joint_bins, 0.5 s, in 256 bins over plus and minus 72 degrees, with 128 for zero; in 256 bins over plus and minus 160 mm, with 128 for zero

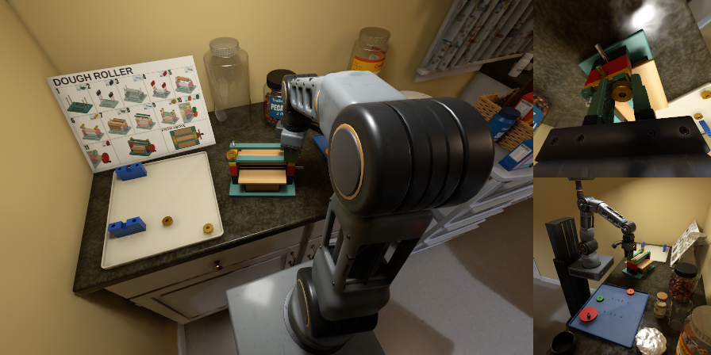R joints 11 3 115 0 63 114, 419 -71 144, 0 0 -100, -82 57 0, 25. Torso joints 520. Base. Camera 12 142 602, 59 -20 -78, -32 -95 0

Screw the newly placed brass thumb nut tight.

128 128 128 128 128 208 100 128 128 128 128
